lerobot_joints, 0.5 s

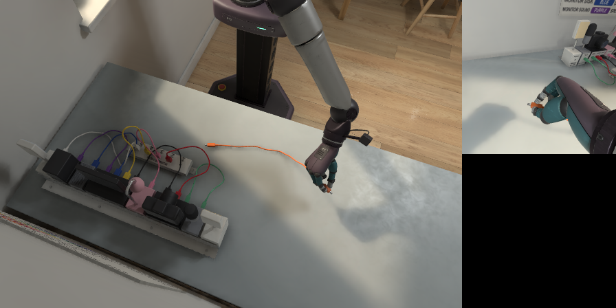R joints -35 67 26 77 78 -50 -12, 565 452 868, 31 44 -84, 82 -58 0, 0, tips 15 36 124, 17 56 126, 6 45 62, -10 43 56, -22 42 50. Torso joints 733. Base. Camera 969 316 1797, -39 -17 -90, -37 93 -1
{"j1.pos": -34.8, "j2.pos": 66.6, "j3.pos": 25.5, "j4.pos": 77.3, "j5.pos": 78.1, "j6.pos": -49.8, "j7.pos": -12.5, "grip.pos": 0, "thumb_x.pos": 15.3, "thumb_y.pos": 35.9, "thumb_z.pos": 124.2, "index_x.pos": 16.6, "index_y.pos": 56.3, "index_z.pos": 125.8, "middle_x.pos": 6.3, "middle_y.pos": 45.3, "middle_z.pos": 62.5, "ring_x.pos": -10.0, "ring_y.pos": 43.0, "ring_z.pos": 55.7, "little_x.pos": -21.9, "little_y.pos": 42.0, "little_z.pos": 50.5, "t1.pos": 733.4, "forward.pos": 0.0, "left.pos": 0.0, "turn_left.pos": 0.0}

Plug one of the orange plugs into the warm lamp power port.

{"j1.pos": -26.6, "j2.pos": 61.6, "j3.pos": 24.5, "j4.pos": 81.9, "j5.pos": 89.5, "j6.pos": -60.1, "j7.pos": -5.9, "grip.pos": 0, "thumb_x.pos": 18.5, "thumb_y.pos": 64.2, "thumb_z.pos": 111.4, "index_x.pos": 21.1, "index_y.pos": 28.2, "index_z.pos": 111.6, "middle_x.pos": 6.3, "middle_y.pos": 45.3, "middle_z.pos": 62.4, "ring_x.pos": -10.1, "ring_y.pos": 43.3, "ring_z.pos": 55.6, "little_x.pos": -21.5, "little_y.pos": 42.0, "little_z.pos": 50.4, "t1.pos": 733.3, "forward.pos": 0.2, "left.pos": 0.1, "turn_left.pos": 0.0}
